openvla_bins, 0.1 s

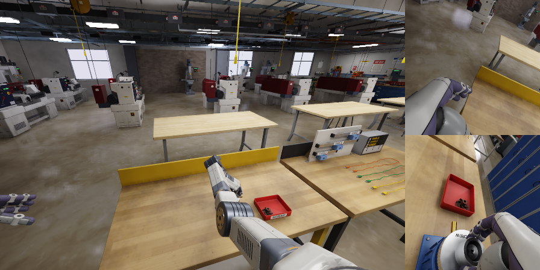R 159 323 849, 0 91 41, 99 7 -16, 36, tips 13 20 124, 23 71 126, 5 70 125, -10 42 56, -22 42 51. L -440 187 393, 61 32 72, 72 15 -68, 96, tips 15 12 123, 21 -106 124, 4 -106 125, -13 -107 122, -28 -104 102. Base. Camera 1643, 0 -92 -40

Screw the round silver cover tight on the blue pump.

128 128 128 128 128 128 54 128 128 128 128 128 128 128 128 128 128 128 128 128 128 128 128 128 128 128 128 128 255 128 128 128 128 128 128 128 128 128 128 128 128 128 128 128 128 128 128
